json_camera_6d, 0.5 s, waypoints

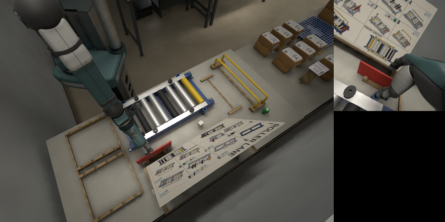R -98 149 782, 25 39 88, 44 77 -47, 73, tips 16 4 125, 21 92 126, 4 93 125. Base. Camera 902, -3 -44 -90
{"arm": {"position": [-0.098, 0.149, 0.782], "rotation": [0.862, -0.507, -0.020, 0.441, 0.768, -0.465], "gripper": 0.073, "thumb": [0.016, 0.004, 0.125], "index": [0.021, 0.092, 0.126], "middle": [0.004, 0.093, 0.125]}, "base": [0.000, 0.000, 0.000]}

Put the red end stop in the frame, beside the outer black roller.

{"arm": {"position": [-0.066, 0.186, 0.786], "rotation": [0.840, -0.540, 0.052, 0.501, 0.737, -0.454], "gripper": 0.033, "thumb": [0.015, 0.024, 0.125], "index": [0.021, 0.070, 0.126], "middle": [0.004, 0.069, 0.125]}, "base": [0.000, 0.000, 0.000]}
